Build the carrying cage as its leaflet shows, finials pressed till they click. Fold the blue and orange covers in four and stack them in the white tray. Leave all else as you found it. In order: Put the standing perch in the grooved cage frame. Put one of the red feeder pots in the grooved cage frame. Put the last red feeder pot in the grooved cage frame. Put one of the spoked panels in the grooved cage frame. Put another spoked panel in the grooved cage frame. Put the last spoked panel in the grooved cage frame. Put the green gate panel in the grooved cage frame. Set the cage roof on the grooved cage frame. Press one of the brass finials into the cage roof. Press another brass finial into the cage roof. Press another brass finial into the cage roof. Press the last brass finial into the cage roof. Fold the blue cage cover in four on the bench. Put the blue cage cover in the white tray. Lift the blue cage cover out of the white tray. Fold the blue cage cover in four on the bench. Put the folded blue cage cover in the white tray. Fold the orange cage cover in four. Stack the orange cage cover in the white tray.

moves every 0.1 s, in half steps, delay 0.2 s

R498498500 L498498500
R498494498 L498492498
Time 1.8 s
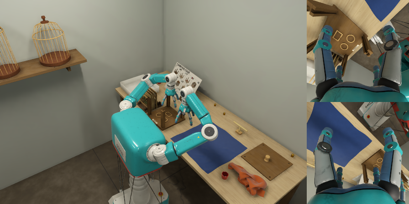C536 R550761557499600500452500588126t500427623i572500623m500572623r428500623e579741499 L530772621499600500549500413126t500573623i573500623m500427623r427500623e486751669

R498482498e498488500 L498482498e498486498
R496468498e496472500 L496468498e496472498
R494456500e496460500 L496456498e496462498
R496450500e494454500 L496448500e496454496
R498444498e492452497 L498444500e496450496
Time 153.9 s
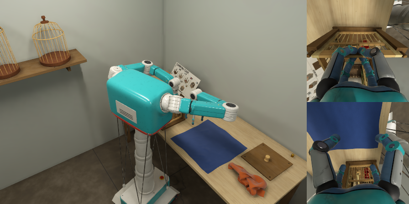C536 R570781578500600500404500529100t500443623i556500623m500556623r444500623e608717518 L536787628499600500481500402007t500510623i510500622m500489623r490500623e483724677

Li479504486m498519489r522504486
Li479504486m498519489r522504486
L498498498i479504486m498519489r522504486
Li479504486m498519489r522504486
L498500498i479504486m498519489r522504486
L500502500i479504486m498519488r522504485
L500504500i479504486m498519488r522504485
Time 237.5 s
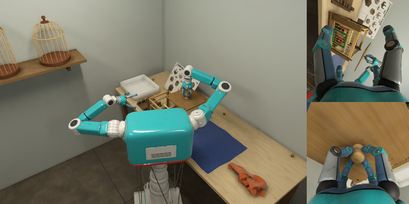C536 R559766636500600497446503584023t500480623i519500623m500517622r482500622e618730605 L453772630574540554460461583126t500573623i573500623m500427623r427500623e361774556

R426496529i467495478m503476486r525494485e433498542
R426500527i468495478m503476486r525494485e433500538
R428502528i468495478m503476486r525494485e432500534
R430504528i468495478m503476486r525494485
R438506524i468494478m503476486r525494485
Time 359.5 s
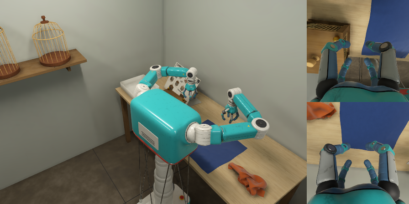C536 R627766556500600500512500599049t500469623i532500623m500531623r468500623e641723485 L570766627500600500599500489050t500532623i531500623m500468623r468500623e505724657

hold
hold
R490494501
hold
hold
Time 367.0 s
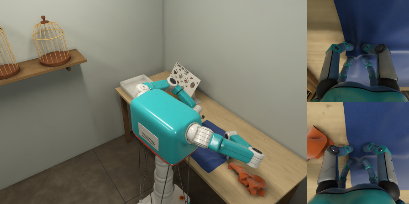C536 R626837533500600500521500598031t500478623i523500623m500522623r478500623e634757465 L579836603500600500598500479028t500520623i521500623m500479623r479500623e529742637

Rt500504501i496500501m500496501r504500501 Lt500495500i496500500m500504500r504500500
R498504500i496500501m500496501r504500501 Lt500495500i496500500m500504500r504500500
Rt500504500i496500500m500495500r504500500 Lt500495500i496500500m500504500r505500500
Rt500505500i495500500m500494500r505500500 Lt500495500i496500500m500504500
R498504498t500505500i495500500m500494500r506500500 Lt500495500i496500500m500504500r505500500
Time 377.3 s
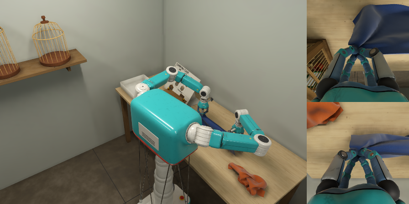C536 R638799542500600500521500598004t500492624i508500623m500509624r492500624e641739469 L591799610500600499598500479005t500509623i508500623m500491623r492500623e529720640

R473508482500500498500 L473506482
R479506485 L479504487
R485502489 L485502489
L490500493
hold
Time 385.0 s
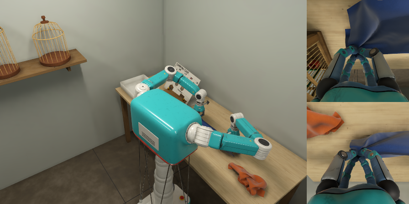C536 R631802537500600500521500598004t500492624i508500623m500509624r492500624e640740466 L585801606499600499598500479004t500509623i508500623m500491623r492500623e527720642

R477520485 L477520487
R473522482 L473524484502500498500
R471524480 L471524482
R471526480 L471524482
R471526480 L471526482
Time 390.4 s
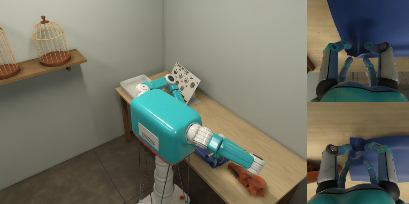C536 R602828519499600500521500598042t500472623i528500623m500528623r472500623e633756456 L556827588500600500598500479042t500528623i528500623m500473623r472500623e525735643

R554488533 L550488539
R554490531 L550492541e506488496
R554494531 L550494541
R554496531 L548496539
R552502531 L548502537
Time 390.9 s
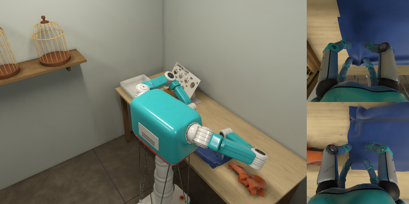C536 R617824527499600499521501598042t500472623i528500623m500528623r472500623e636752461 L569824598500600500598500479042t500528623i528500623m500473623r472500623e525731643

R552506531 L546508537
R546508527 L540510533
R539508522 L534508528
R529506516 L527506522
R519504511 L517504515
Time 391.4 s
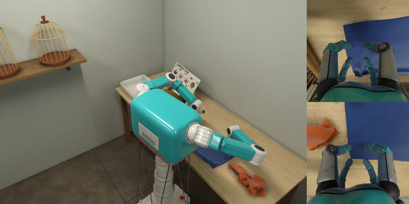C536 R630826536499600499521501598042t500472623i528500623m500528623r472500623e636752467 L581826608500600500598500479042t500528623i528500623m500473623r472500623e528735640

R510500505 L508500506
hold
hold
R500510500502500498500 L500510500502502500500
R502524500 L500524504
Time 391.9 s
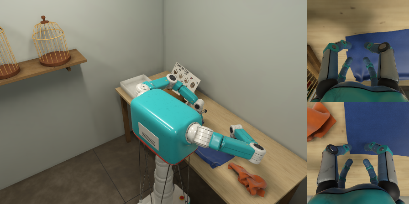C536 R634828538499600499521501598042t500472623i528500623m500528623r472500623e636753469 L585827611500600500598500479042t500528623i528500623m500473623r472500623e528736639

R502530500 L498530504
R502526500e497510508 L500528504
R500514500e500504504 L500516500
R500502500e500502502 L498504500
L498496500500500500500
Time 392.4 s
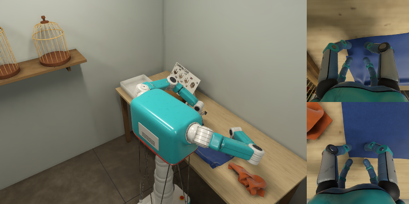C536 R635834538500600500521500598042t500472623i528500623m500528623r472500623e636756470 L585834612500600501598500478042t500528623i528500623m500473623r472500623e529741638

hold
R498498500 L500498500
R498504500 L500502500
R498508498 L498508498
R498510498 L498510498
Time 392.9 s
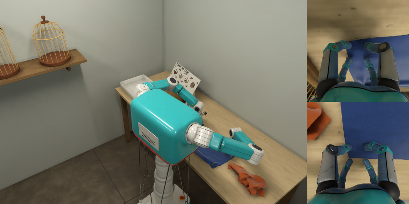C536 R635835538500600500521500598042t500472623i528500623m500528623r472500623e635756470 L585834612500600501598500478042t500528623i528500623m500473623r472500623e529741637

R500510500 L498510500
R500508500 L498508500
R500506500 L498508500
Lr500500501
R500504500 L498506500
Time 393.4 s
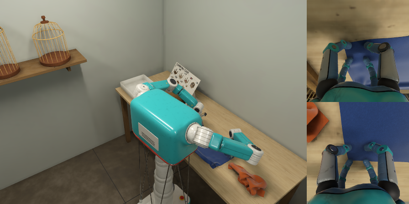C536 R635837538500600500521500598042t500472623i528500623m500528623r472500623e635757470 L585836612500600501598500478042t500528623i528500623m500473623r472500622e529742637

Lm500499501
L498504500i500500501
R500502498 Lt500500501
Ri500500501
hold
Lr499500501
Lt500501500
hold
Rt500505499i496500500m500496500r505500499 Lt500495500i495500500m500504501r503500501
R498502500t500505500i495500500m500495500r505500500 L498504498i494500500m500505500r505500500
R496504500t500505500r505500500 L498504496t500494500m500506500
R496502500t500504500i495500500m500495500r505500500 L498504496t500494500i494500500m500506500r505500500
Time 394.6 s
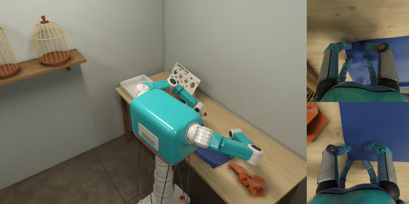C536 R634837538500600500521500598036t500476623i525500623m500525623r475500623e635757470 L585836612500600500598500478036t500524624i525500624m500475624r474500623e529742637

R494502500t500505500i496500500m500495500r505500500 L496504496t500494500i494500500m500506500r505500500
R494504500t500505500i495500500m500495500r505500500 L496504494t500494500i494500500m500506500r505500500
R494504500t500505500i496500500m500495500r505500500 L494504494t500493499i494500499m500506499r505500500
R494504498t500505500i496500500m500494500r506500500 L494504494t500493499i494500499m500506499r505500500
R494504498t500505500i495500500m500494500r506500500 L496504496t500494499i494500499m500506500r505500500
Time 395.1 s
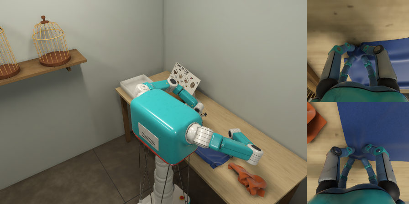C536 R634837539500600500521500598025t500482623i519500623m500520623r481500624e635757471 L585836611500600501598500478021t500517624i518500624m500482623r481500623e529742637

R494504498500500500500t500505500m500494499r506500499 L496504496t500494500i494500500m500505500r505500500
R492504497t500505500i495500500m500493499r506500499 L494504496t500494500i495500500m500505500r505500500
Rt500505500i495500500r506500499 L494504496t500497500i494500500m500506500r506500500
R494504498t500505500i495500500m500494500r505500500 L494506496t500500499i493500499m500506499r506500499
R494504498t500505500i495500500m500494500r505500500 L496506496i493500499m500506499r506500499
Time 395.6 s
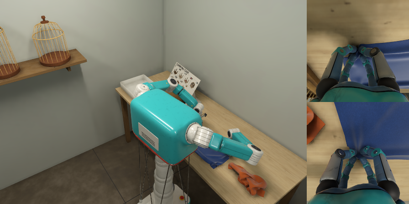C536 R632837539500600501521499598011t500489623i514500623m500514623r488500623e635758471 L585836609500600500598500478009t500511624i513500624m500488624r486500624e529742637

R494504498t500502500i494500500r506500500 L496506494i497500499m500507499r502500499
Rt500500499i494500499m500498499r507500499
Ri493500499r508500499 L496504496t500498499i496500498m500506499r503500499
R496504498t500508496i491500495m500489494r510500494 Lt500490495i484500492m500514492r515500493
Rt500517491i480500487m500476486r521500485 Lt500482489i473500482m500524482r526500483
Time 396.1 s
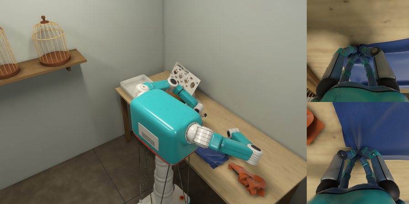C536 R632836539501600501521499598010t500490624i510500624m500513625r491500625e635758471 L584835609500600501598500478007t500513624i511500624m500492625r487500624e530742636

Rt500524485i471500477m500467476r530500475 Lt500477485i466500474m500531473r533500475
Rt500524483i470500475m500466474r531500474 Li469500475
Ri471500476r530500475 Lr531500476
Rt500524484m500467475 L496504500
R498502496 L494502500
R495492492 L490492495
R489480489 L486480493
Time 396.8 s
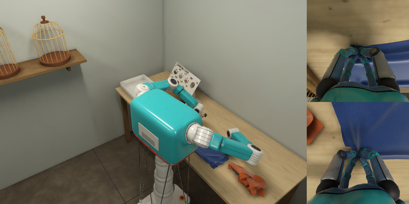C536 R631836539501600501521499598007t500491623i508500623m500512624r494500623e635758471 L584836609500600501598500478003t500510622i507500623m500494623r489500623e530742636

R483464487498500500500 L483464491m500529475
R479452485 L479450489
R477448483 L477446487498498500500
R475448482 L477448487
R475450482 L473452484
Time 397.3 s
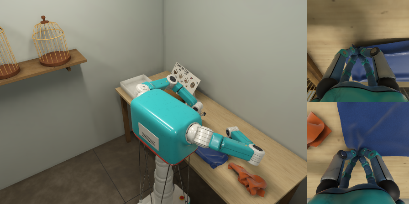C536 R628829536500600500521500598006t500491623i508500623m500511623r494500623e636753467 L580828606500600500598500478002t500510622i507500623m500494623r489500623e527735641

R471454480 L471454482
R467456478 L467456480
R467458478 L467456480
R467458478 L465458478
R465460478 L467458478
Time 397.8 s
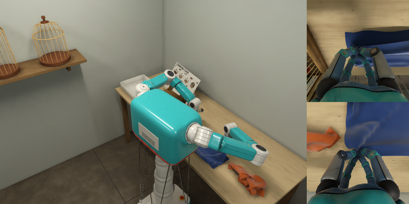C536 R620816531500600500521500598006t500491623i508500623m500511623r494500623e637748462 L573816602500600500598500479002t500510622i506500623m500494623r489500623e524726645

R463462476 L465460476
R461464476 L463462476
R459468475 L459468475
R458474473 L456474473e494478504
R456478471 L454478471
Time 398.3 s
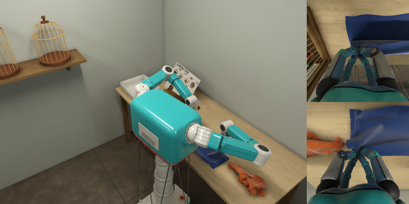C536 R611806525500600500521500598006t500491623i508500623m500511623r494500623e638744458 L564806596500600500598500479002t500510622i506500623m500494623r489500623e521720647

R456482469 L456482471
R465488478 L467488478
R477492487 L479490487
R478494495498496500500e478570499 L483492491
R482494493e443642486 L485492491
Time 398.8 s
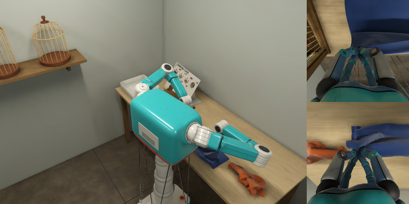C536 R600802519500600500521500598006t500491623i508500623m500511623r494500623e637744456 L553801589500600500598500479002t500510622i506500623m500494623r489500623e521717647

R489494489500500500500e425650485 L485492489
R495496490500504500500e428614495 L485492487
R496498496e456562503 L489494491
Re484520503
R500498498 L498498500
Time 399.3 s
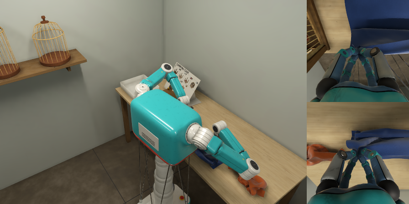C536 R598801517499600500521500598006t500491623i508500623m500511623r494500623e622773454 L550800587500600500598500479002t500510622i506500623m500494623r489500623e521717647

hold
hold
hold
hold
hold
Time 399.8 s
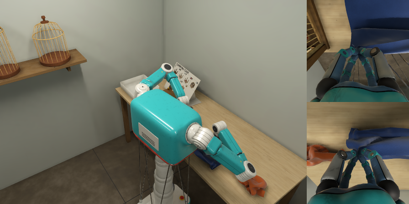C536 R598801517500600500521500598006t500491623i508500623m500511623r494500623e622773454 L549800587500600500598500479002t500510622i506500623m500494623r489500623e521717647

hold
hold
hold
hold
hold
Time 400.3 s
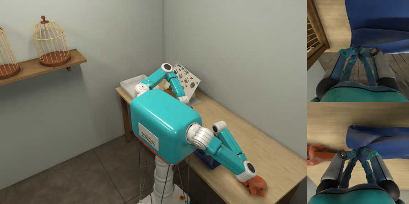C536 R598801517500600500521500598006t500491623i508500623m500511623r494500623e622773454 L549800587500600500598500479002t500510622i506500623m500494623r489500623e521717647

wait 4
R498492500 L500492500e496508504
R498480500e504478500 L500480500e485526511
R500464500e508456499 L498464500e477532515
R500454498e512442499 L496456502e477528513
R498456498e512442499 L498458500e480524507
R498470498e506454496 L498472500e482528501
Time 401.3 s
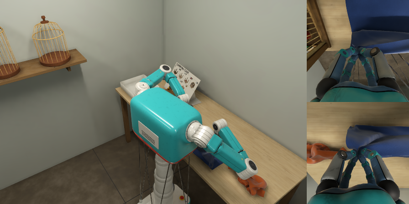C536 R598795517500600500521500598006t500491623i508500623m500511623r494500623e624765455 L549793587500600499598500479002t500510622i506500623m500494623r490500623e516721650

Re502476496 Le486532499
hold
hold
hold
hold
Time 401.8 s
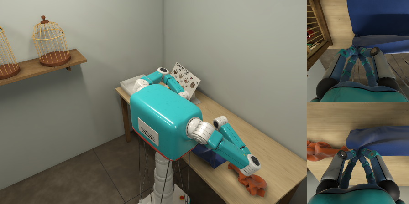C536 R598791517500600500521500598006t500491623i508500623m500511623r494500623e625759454 L549790587500600499598500479002t500510622i506500623m500494623r490500623e514727650

R500496498 L500496498
B492501500
R500498498 B477501500
R494496494500500500500 L492494494502500500500 B466500505
B465499511
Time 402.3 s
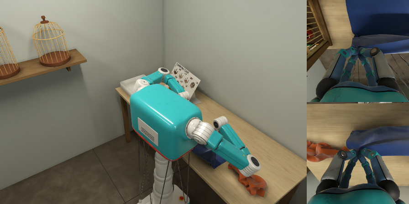C536 R595791514499600499523501597006t500491623i508500623m500511623r494500623e620759449 L548790584499600499597501477002t500510622i506500623m500494623r490500623e512727647

B473499510
B486499510
hold
hold
hold
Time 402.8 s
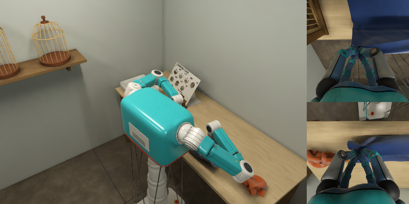C536 R586791508500600500521501598006t500491623i508500623m500511623r494500623e613759444 L538790577499600500598501479002t500510622i506500623m500494623r490500623e502727640

R492496494
hold
hold
hold
hold
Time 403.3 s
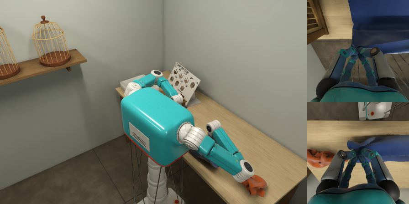C536 R586791508500600499521501598006t500491623i508500623m500511623r494500623e613759444 L537790577499600500598501479002t500510622i506500623m500494623r490500623e501727640

B500500500
hold
hold
hold
hold
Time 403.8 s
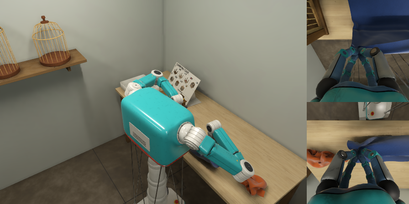C536 R586791508500600500521501598006t500491623i508500623m500511623r494500623e613759444 L537790577499600500598501479002t500510622i506500623m500494623r490500623e501727640

hold
hold
R506502506 L506502506
R515506513e510486505 L515508513
R523512521e520474505 L523514519
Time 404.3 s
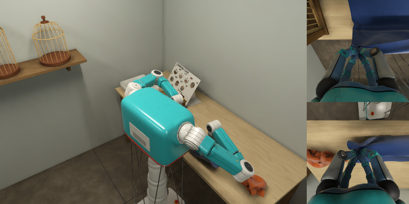C536 R586791508500600500521501598006t500491623i508500623m500511623r494500623e613759445 L538790577499600500598501479002t500510622i506500623m500494623r490500623e501727640

R528516526e524470508 L529518524
R530518526502500500500e519474509 L530520526
R533518524e511484509 L530520526
R533518522 L533520524500500498500
R533520522 L533522522
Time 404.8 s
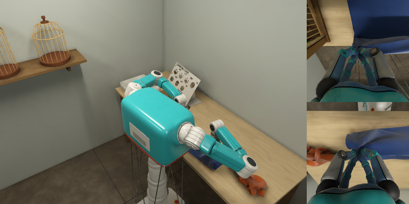C536 R594796515499600500521500598006t500491623i508500623m500511623r494500623e617753447 L545795584499600500598501479002t500510622i506500623m500494623r490500623e501728640

R533522522 L533522522
R533522520 L533522522
R531524520 L531524520
R529526518 L529526520
R527528518 L529530518
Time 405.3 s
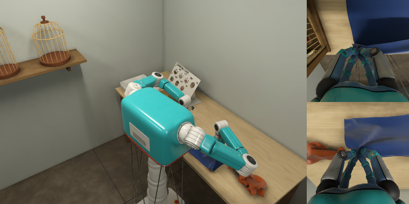C536 R603803521499600500521500598006t500491623i508500623m500511623r494500623e618754450 L554802590500600500598500479002t500510622i506500623m500494623r490500623e502731638

R527530516 L527532518
R525532516 L525532518
R525532516 L523534515
R523534513 L523536515
R523534513 L523536513
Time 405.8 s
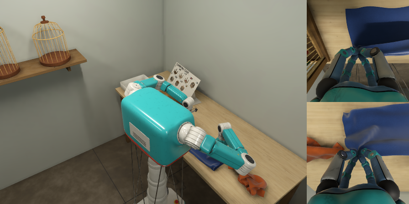C536 R610812525500600500521500598006t500491624i508500623m500511623r494500623e617756453 L562812595500600500598500479002t500510622i506500623m500494623r490500623e505736635

R521536513 L521534513
R521534513 L519534513
R515532509 L515534513
R514528507 L513530509
R510520505 L510520507
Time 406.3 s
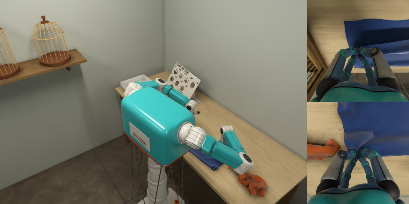C536 R616822529500600500521500598006t500491624i508500623m500511623r494500623e615759457 L568822598500600500598500479002t500510622i506500623m500494623r490500623e508741631

R506514502 L506512502
L502506502
R500500500
hold
hold
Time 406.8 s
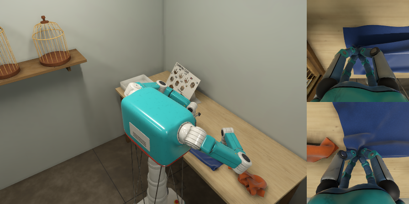C536 R617826530500600500521500598006t500491624i508500623m500511623r494500623e615760459 L570826599500600500598500479002t500510622i506500623m500494623r490500623e509743629

hold
R504508500500502498500 L502508502
R510520505 L506518504
R512524507 L508524504
R512522507 L510524507502502500500
R510518505 L508520506
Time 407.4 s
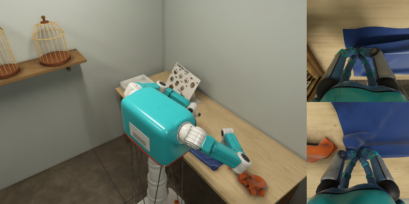C536 R619829531500600500521500598006t500491624i508500623m500511623r494500623e614762460 L571828600500600500598500479002t500510622i506500623m500494623r490500623e509745627

R508514503 L504514502500500500500
R504506500 L502506502
L500500500
hold
hold
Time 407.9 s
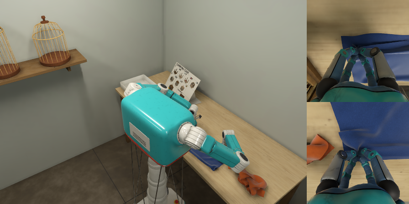C536 R621833532500600500521500598006t500491623i508500623m500511623r494500623e613763462 L572833601500600500598500478002t500510622i506500623m500494623r490500623e511748625

hold
Rt500522485i472500478m500469477r527500478 Lt500481487i473500478m500528477r529500478
Rt500510492i485500488m500482487r513500488 Lt500492494i486500489m500514488r516500489
Rt500490498i508500498m500505497r490500498 Lt500510499i510500498m500490498r494500498
Rt500479500i521500501m500519500r476500501 Lt500520501i523500501m500476500r481500500
Rt500477501i524500501m500522501r473500502 Lt500522501i526500501m500474501r478500501
Rr479500502 Lt500514501i520500502
Rt500495500i508500500m500508500r491500500 Lt500505501i509500501m500491501r492500501
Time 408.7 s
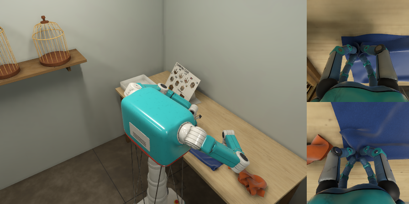C536 R621833532501600500521500598036t500474623i523500623m500524623r477500623e613763462 L572833601500600500598500478036t500527623i523500623m500477622r476500622e511747625

Rm500502500r498500500 Li502500500m500498500r498500500
Lt500499500r501500500
Rt500503499i495500499m500494499r505500499 Li499500500m500501500
Rt500507498i489500497m500489497r511500497
Rt500500501i500500501m500500501r500500501
Rt500498501i503500501m500504501r497500501
Rt500496501
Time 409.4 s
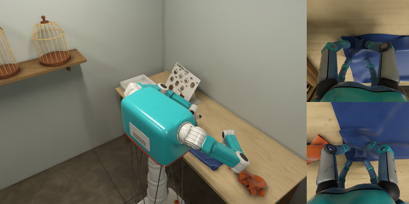C536 R621833532501600500521500598039t500473622i525500621m500525622r475500621e613763462 L572833601500600500598500478048t500531623i531500623m500469623r469500623e511747625

hold
hold
Rr499500500
R504496500 L500494504
R514492501 L501490512
R518484501 L503484514
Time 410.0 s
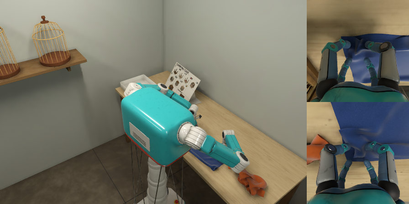C536 R621833532501600500521500598048t500469623i530500623m500531623r470500623e613763462 L572833601500600500598500478048t500531623i531500623m500469623r469500623e511747625

R512474501500500502500 L501478510
R502468500 L500472504
R496466500500500500500 L500470502
R494468500 L500472500
R494474502 L498478500
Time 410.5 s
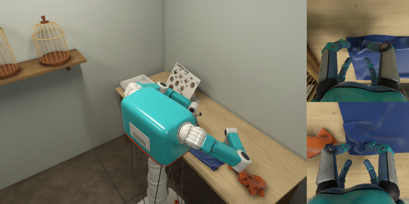C536 R623827533500600500521500598048t500469623i530500623m500531623r469500623e615760462 L573827604500600500598500478048t500531623i531500623m500469623r469500623e510744627

R496482500 L498484498
R498490500 L500490498
hold
hold
hold
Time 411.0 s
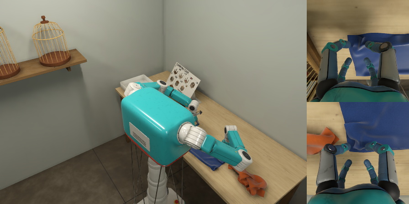C536 R623824533500600500522500598048t500469623i530500623m500531623r469500623e616759462 L573824604500600500598500478048t500531623i531500623m500469623r469500623e510742629

R480494507
R459490515
R436488526
R424486531
R418486533
